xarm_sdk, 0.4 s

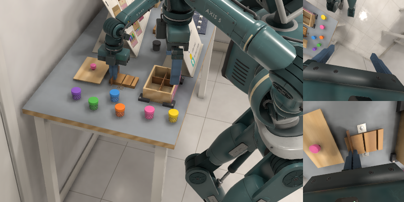R 504 -275 33, 1 0 -100, -95 31 -1, 2. L 352 223 440, 0 0 -100, 0 100 0, 110. Base. Camera 470 1058 1024, -7 -77 -64, -100 4 5
right.set_servo_cartesian([504.0, -275.3, 33.1, -179.6, 0.4, -108.2])
right.set_gripper_position(13)
left.set_servo_cartesian([352.0, 223.3, 440.3, -180.0, 0.0, -179.9])
left.set_gripper_position(850)
base.move(0.0, 0.0, 0.0)

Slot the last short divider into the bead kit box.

right.set_servo_cartesian([498.8, -273.4, 91.7, -179.5, 0.5, -98.8])
right.set_gripper_position(0)
base.move(-0.1, -0.1, 0.0)
